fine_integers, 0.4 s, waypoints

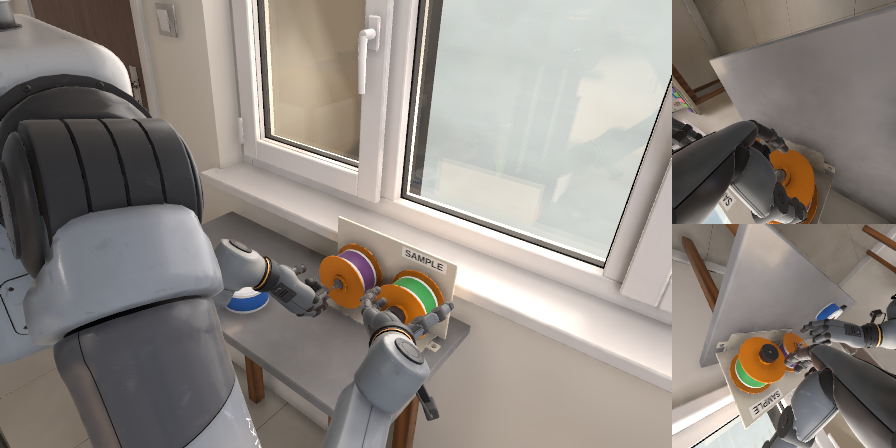R 516 -137 170, 99 16 1, -14 86 -49, 96, tips 17 -20 118, 30 112 119, 6 114 120, -19 113 117. L 493 105 86, 89 35 -30, -12 80 59, 46, tips 17 -4 124, 27 -89 125, 6 -44 75, -13 -41 67. Camera -1 -519 684, 58 65 -49, 75 -66 2
51614,-13720,16955,-5170,14827,-2738,9600,1733,-1966,11837,2977,11225,11950,560,11386,12049,-1862,11311,11747,49291,10451,8582,2736,19153,7112,4630,1657,-388,12376,2743,-8935,12546,560,-4401,7478,-1314,-4058,6666

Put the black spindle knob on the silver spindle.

51604,-13673,16974,-5173,14828,-2743,9600,1723,-1965,11836,2999,11228,11947,560,11441,12012,-1833,11286,11764,44956,19700,9666,453,22947,5577,4039,1709,-1041,12371,2728,-8634,12551,560,-4331,7498,-1315,-4057,6676
